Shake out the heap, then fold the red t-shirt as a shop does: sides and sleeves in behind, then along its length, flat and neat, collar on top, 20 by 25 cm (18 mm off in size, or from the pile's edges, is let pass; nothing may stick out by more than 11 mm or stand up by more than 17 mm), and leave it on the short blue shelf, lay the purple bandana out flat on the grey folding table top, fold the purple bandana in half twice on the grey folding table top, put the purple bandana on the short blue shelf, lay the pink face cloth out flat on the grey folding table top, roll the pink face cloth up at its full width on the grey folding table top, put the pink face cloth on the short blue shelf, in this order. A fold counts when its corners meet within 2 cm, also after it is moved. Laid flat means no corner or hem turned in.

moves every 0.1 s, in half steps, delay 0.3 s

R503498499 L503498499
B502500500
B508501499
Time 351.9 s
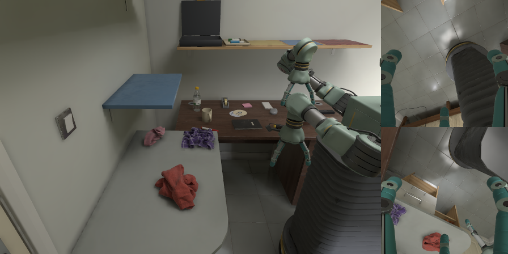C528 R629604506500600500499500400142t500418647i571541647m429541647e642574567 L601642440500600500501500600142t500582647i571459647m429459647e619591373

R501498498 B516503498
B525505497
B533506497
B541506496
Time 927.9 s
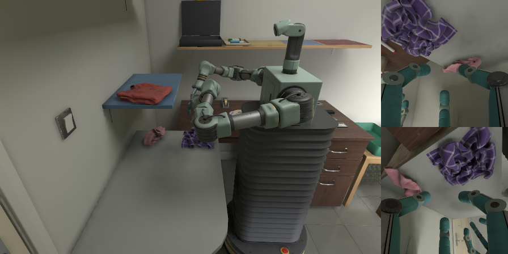C528 R509641586470585456548474416053t500466647i530517647m470518646e587608642 L505641533464585539463526411053t500535647i530483647m470483647e518607443

R501546498e495552497 L503546499e499552502
R501548498e495552497 L503548499e499552502
R502548496e495554497 L501548498e500554500
R502548496e496554498 L502548496e500554500
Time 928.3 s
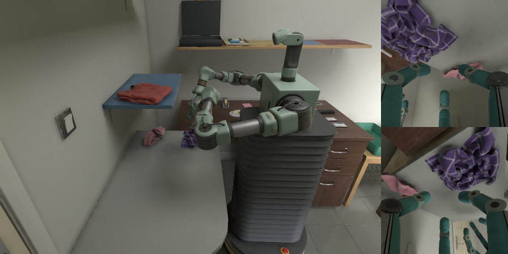C528 R509648586470585456548474416053t500466647i530517647m470518646e587617642 L505648533464585539463526411053t500535647i530483647m470483647e518615442

R504548497e495554497 L502548496e500552500
R503544499e494552499 L504544497e499550502
R503536499e494548499 L503536499e498544504
R501524498e492536498 L503524499
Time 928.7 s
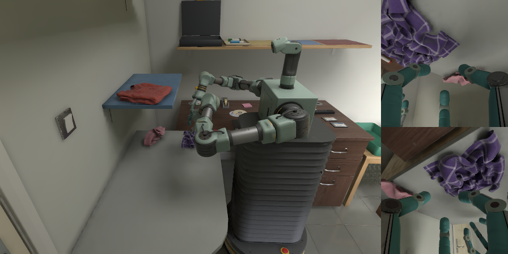C528 R509658586470585456548474416053t500466647i530517647m470518646e587626642 L505658533464585539463526411053t500535647i530483647m470483647e518624443

hold
hold
hold
hold
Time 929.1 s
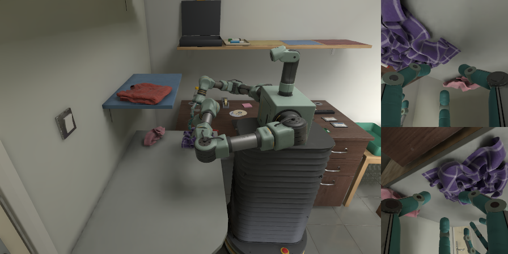C528 R509664586470585456548474416053t500466647i530517647m470518646e587634642 L505664533464585539463526411053t500535647i530483647m470483647e518631443

hold
hold
R495500497500498500500 L493500501
R484502496500496500500 L483502502
R469504494500494500500 L470506504501500498500
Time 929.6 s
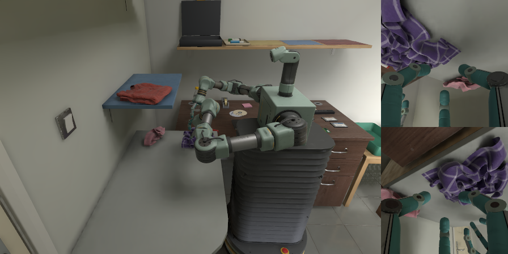C528 R509664586470585456548474416053t500466647i530517647m470518646e587634642 L506664533464585539463526411053t500535647i530483647m470483647e518632443

R458508493500492500500 L462510507
R454512493500492500500 L457512508
R454516493500492500500 L456514510
R455520494502492501500 L456520510
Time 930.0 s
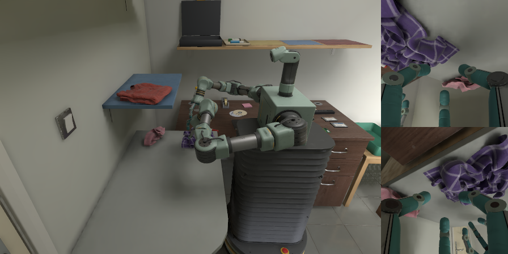C528 R506665585471585456550474417053t500466647i530517647m470518646e584635641 L502665534464585539463526411053t500535647i530483647m470483647e518632443

R456524492502490501500 L460524510e501508510
R460530494502488501500 L463530509e501504507
R465534492500488500500 L467534507501498498500e501506507
R473540495 L474540506
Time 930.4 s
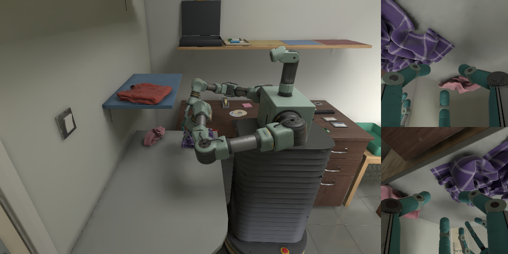C528 R498668585474585454554474420053t500466647i530517647m470518646e577637638 L494668536465585539463526411053t500535647i530483647m470483647e518635444

R481544494500494500500 L478544506
R489548494 L485546506
R493548496 L489546503
R497540496 L496542500
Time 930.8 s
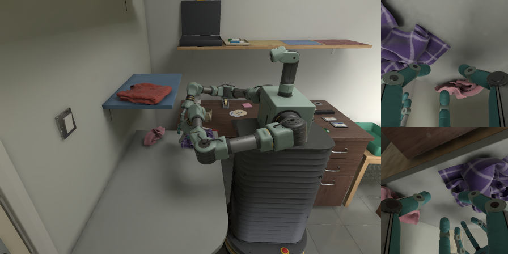C528 R492674584477585453559473423053t500466647i530517647m470518646e571639634 L489675538466585539464527411053t500535647i530483647m470483647e518636446

R499530497 L498532499
R502518496 L501518498
L501506498
hold
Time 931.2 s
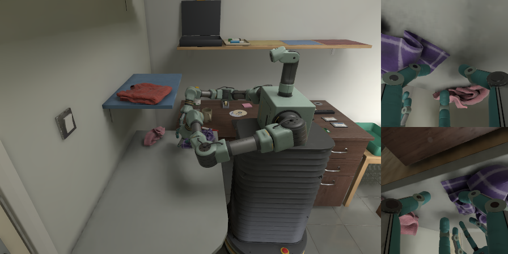C528 R490682583477585452560473424053t500466647i530517647m470518646e570643632 L487682539466585539464527411053t500535647i530483647m470483647e519641447

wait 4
L501496498
hold
hold
R501498498 L501498498
R501500498 L503502499
R501504498 L503506499501500503500
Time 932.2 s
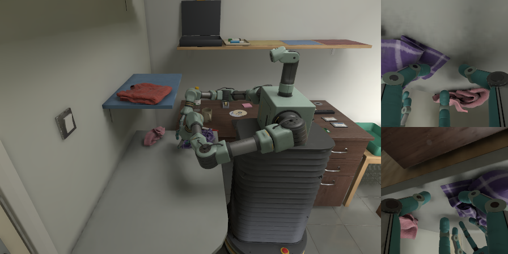C528 R490684583477585453559473424053t500466647i530517647m470518646e570644632 L486684539465585539464527411053t500535647i530483647m470483647e520643447

R503508499 L503508499
R503510499 L501510498
R503510499499502502500 L502508496
R501506498 L502508496
R502504496
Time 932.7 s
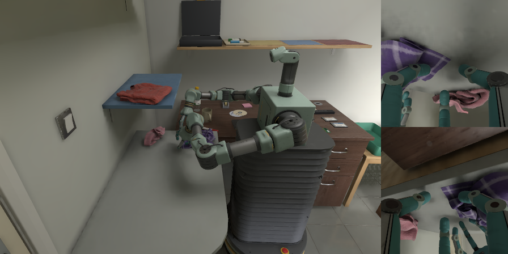C528 R490685583477585453559474424053t500466647i530517647m470518646e570645632 L486685539465585540464527411053t500535647i530483647m470483647e520644447

L503502499
hold
hold
hold
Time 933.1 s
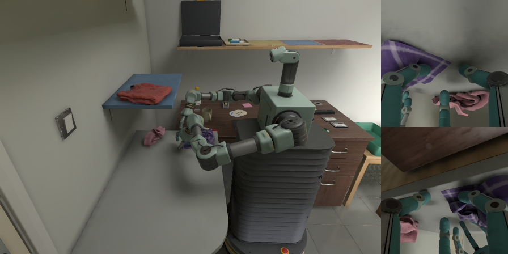C528 R490687583476585452559473424053t500466647i530517647m470518646e571646632 L487687539465585540464527411053t500535647i530483647m470483647e521645446

Rt500505500i495497500m504498500 L501500498t500494500i496503500m505503500
R503500499 L502500496
R502500501t500505500i495497500m504498500 L505502496t500494500i496503500m505503500
R504500502t500505500i495497500m504497500 Lt500494500i495502500m505503500
R504500502t500505500i495497500m504497500 L505500496t500495500i495502500m505503500
Rt500505500i495497500m504498500 L505500496t500495500i495502500m505503500
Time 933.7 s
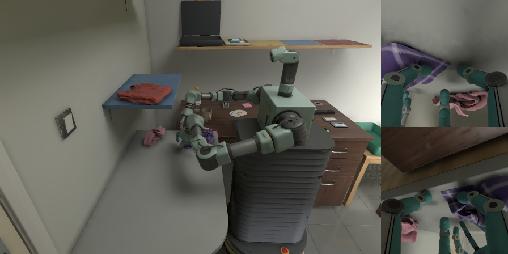C528 R490687583476585452559474424046t500469647i527515647m472516646e571646632 L486687539464585540464526411046t500530647i527485647m473485647e521645447

R504500500t500505500i495497500m504498500 L505500496t500495500i496503500m505503500
Rt500505500i495497500m504498500 L505500496t500495500i496503500m505503500
R504500502t500505500i495497500m504498500 L506500494t500495500i496503500m505503500
Rt500505500i495497500m504498500 Lt500495500i495503500m505503500
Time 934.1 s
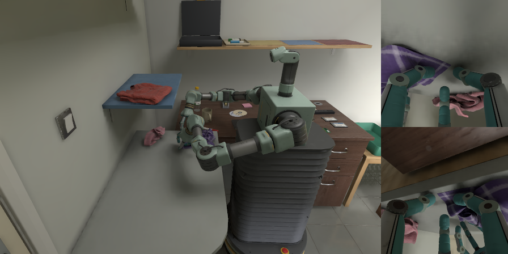C528 R490688584476585452559474424034t500475647i521512647m477513646e571646632 L487688538464585540464527411033t500524647i522487647m479488647e521645446

R502500501t500505500i495497500m504498500 L506500494t500495500i495503500m505503500
R503500499t500505500i495497499m504497500 L505500496t500495500i495503500m505503500
R504500500t500505500i495497499m504497500 L505500496t500495500i495503500m505503500
R504500500t500505500i495497500m504497500 L505500496t500495500i495503500m505503500
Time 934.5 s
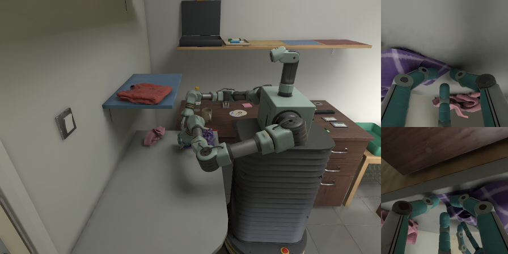C528 R490688584476585452559474424023t500482647i515509647m481511646e572646632 L487688538464585540464527411021t500518647i517490647m485491647e521646445

R504500502t500505500i496498500m504498500 L505502496t500495500i495503500m506503500
Rt500505500i496498500m504498500 L505504496t500495500i495503500m506503500
Rt500505500i495497500m504498500 Lt500495499i495503499m506503499
R503500499t500505500m504497500 Lt500494500i495504500m506504499
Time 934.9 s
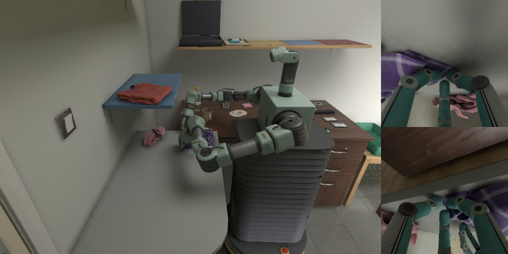C528 R491689585476585452559474424010t500488647i510506647m486508647e572646632 L488689537464585540464527411008t500511647i511493647m490495647e521646445

Rt500505500i495497500m505497500 L504502497i495504499m506504498
Rt500506500i494496499m505497500 Lt500494499i494504499
R502502496t500507499m505497499 L503502499t500493496i492506495m510506494
Rt500506498m507496499 Lt500483490i480512486m522514485
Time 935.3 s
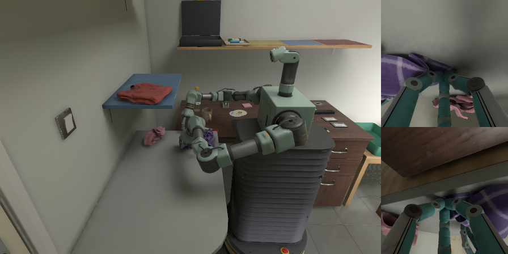C528 R491689585476585452559474424001t500493647i506504648m490506647e572646632 L488689537464584540464527411000t500507647i507495648m494496649e521647444

Rm507496498 Lt500475484i471518475m532519473
Rm508495498 Lt500473482i468520471m535521469
Rt500514492i483488489m515491490
Rt500523486i473482479m526485480 Lt500474482
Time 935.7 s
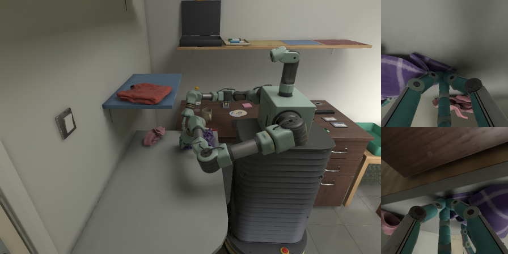C528 R491689585476585452559474424000t500495649i505505650m492505648e573646633 L488689537464584540464527411000t500506648i506495648m494496649e521647444

R502502496t500530480i465478468m533481470
Rt500529480
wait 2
R503498495 L503496499
R503496495 L503494499
R502490496 L501490498
R502486496 L501486498t500476484i471518475m532519473
R501482498 L501482498t500479487i475516480m528517478
